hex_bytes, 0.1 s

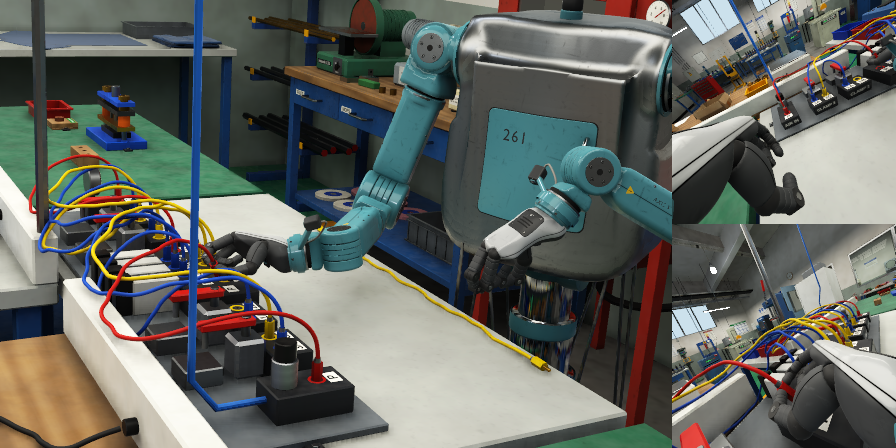R -175 540 1557, -73 35 -59, -67 -17 72, 2, tips 18 34 106, 19 57 106, 6 45 63. L 250 481 1360, -15 97 20, 80 0 60, 16, tips 17 -25 106, 17 -69 107, 6 -43 74. Base. Camera 633, 2 28 96, 100 -6 0

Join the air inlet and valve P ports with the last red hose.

7DA807816800800800FFF800800800800800800800800800800800800800800800D50800800800800800800800800800800800800
